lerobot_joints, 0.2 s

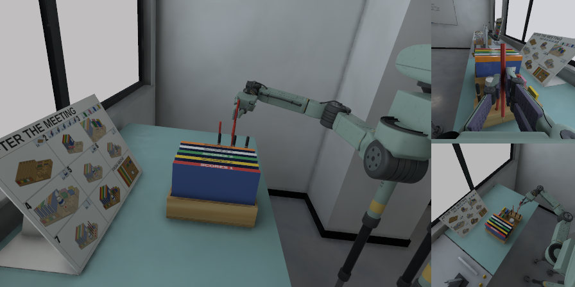R joints 92 91 -85 71 -11 94 -91, 646 -289 988, 29 94 -18, 96 -28 8, 7. Torso joints 576. Base. Camera 707 630 1269, 1 -91 -41, -99 -5 10
{"j1.pos": 91.6, "j2.pos": 90.7, "j3.pos": -85.0, "j4.pos": 71.1, "j5.pos": -11.0, "j6.pos": 94.2, "j7.pos": -90.6, "grip.pos": 6, "t1.pos": 576.1, "forward.pos": 0.0, "left.pos": 0.0, "turn_left.pos": 0.0}

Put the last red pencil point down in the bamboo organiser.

{"j1.pos": 97.0, "j2.pos": 86.4, "j3.pos": -86.7, "j4.pos": 78.6, "j5.pos": -7.3, "j6.pos": 94.0, "j7.pos": -89.3, "grip.pos": 0, "t1.pos": 575.4, "forward.pos": 0.1, "left.pos": -0.1, "turn_left.pos": 0.0}
